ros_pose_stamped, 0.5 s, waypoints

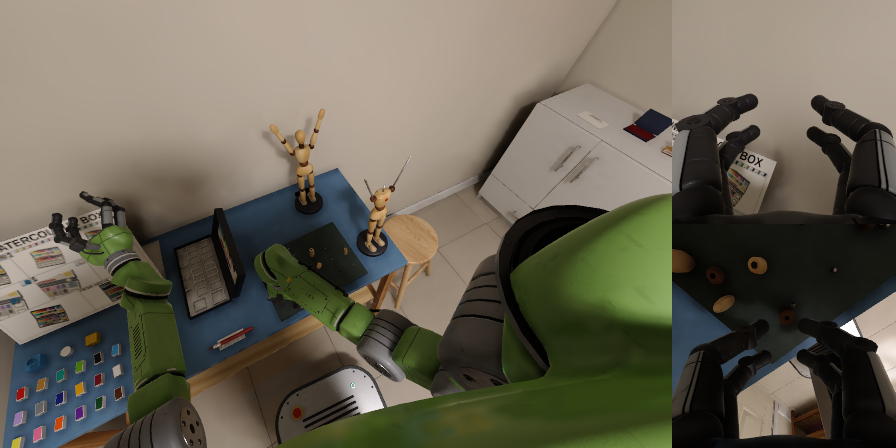R 413 -5 792, 0 0 -100, -54 -84 0, 27, tips 18 -21 146, 18 22 146, -18 21 146, -18 -21 146. L 656 358 1142, 88 39 27, 32 -91 26, 51, tips 19 34 147, 18 -34 146, -18 -34 147, -18 34 146. Base. Head -23 56. Camera 98 -27 1626, 52 -22 -83, -39 -92 0
right_pose: {position: {x: 0.4132, y: -0.0045, z: 0.7918}, orientation: {x: 0.959, y: -0.283, z: 0.002, w: 0.001}}
right_gripper: {position: 0.0270}
right_thumb: {thumb_x: 0.0182, thumb_y: -0.0214, thumb_z: 0.1463}
right_index: {index_x: 0.0184, index_y: 0.0216, index_z: 0.1465}
right_middle: {middle_x: -0.0184, middle_y: 0.0213, middle_z: 0.1464}
right_ring: {ring_x: -0.0184, ring_y: -0.0214, ring_z: 0.1462}
left_pose: {position: {x: 0.6558, y: 0.3580, z: 1.1421}, orientation: {x: -0.569, y: -0.202, z: -0.795, w: 0.059}}
left_gripper: {position: 0.0513}
left_thumb: {thumb_x: 0.0187, thumb_y: 0.0337, thumb_z: 0.1466}
left_index: {index_x: 0.0184, index_y: -0.0336, index_z: 0.1465}
left_middle: {middle_x: -0.0184, middle_y: -0.0337, middle_z: 0.1467}
left_ring: {ring_x: -0.0184, ring_y: 0.0335, ring_z: 0.1464}
base: {forward: 0.0000, left: 0.0000, turn_left: 0.000}
head: {pan: -0.397, tilt: 0.974}

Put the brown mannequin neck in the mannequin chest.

right_pose: {position: {x: 0.4124, y: -0.0088, z: 0.7665}, orientation: {x: 0.959, y: -0.283, z: 0.002, w: 0.001}}
right_gripper: {position: 0.0265}
right_thumb: {thumb_x: 0.0182, thumb_y: -0.0211, thumb_z: 0.1455}
right_index: {index_x: 0.0184, index_y: 0.0206, index_z: 0.1465}
right_middle: {middle_x: -0.0184, middle_y: 0.0211, middle_z: 0.1456}
right_ring: {ring_x: -0.0184, ring_y: -0.0204, ring_z: 0.1463}
left_pose: {position: {x: 0.6558, y: 0.3582, z: 1.1420}, orientation: {x: -0.569, y: -0.202, z: -0.795, w: 0.059}}
left_gripper: {position: 0.0512}
left_thumb: {thumb_x: 0.0187, thumb_y: 0.0338, thumb_z: 0.1465}
left_index: {index_x: 0.0184, index_y: -0.0333, index_z: 0.1464}
left_middle: {middle_x: -0.0184, middle_y: -0.0338, middle_z: 0.1466}
left_ring: {ring_x: -0.0184, ring_y: 0.0333, ring_z: 0.1463}
